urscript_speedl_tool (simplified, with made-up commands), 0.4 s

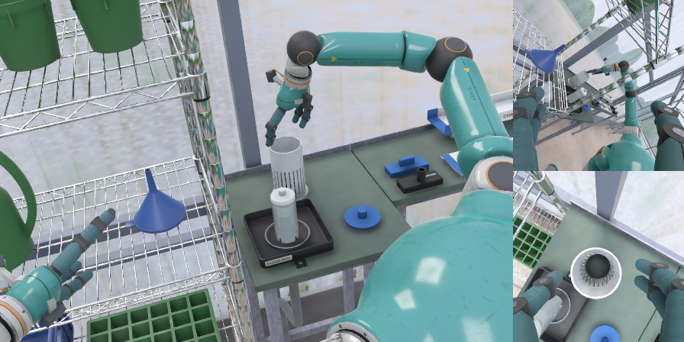R -15 675 1169, -25 94 23, 68 0 73, 91, tips 0 -54 146, 12 53 147, -12 53 147. L -311 527 630, 43 10 90, 56 -81 -17, 126, tips 0 75 145, 12 -74 147, -12 -74 147. Base. Camera 858, -7 55 83, 99 12 0

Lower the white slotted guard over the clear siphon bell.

right: speedl(in_tool([-0.005, -0.001, 0.011, 0.00, 0.00, 0.00]), a=5)
right: rq_move(71)
right: set_thumb([0.000, 0.000, 0.000])
right: set_index([0.000, 0.000, 0.000])
right: set_middle([0.000, 0.000, 0.000])
left: speedl(in_tool([0.000, 0.000, 0.000, 0.00, 0.00, 0.00]), a=5)
left: rq_move(0)
left: set_thumb([0.000, 0.000, 0.000])
left: set_index([0.000, 0.000, 0.000])
left: set_middle([0.000, 0.000, 0.000])
set_base([0.000, 0.000, 0.000])
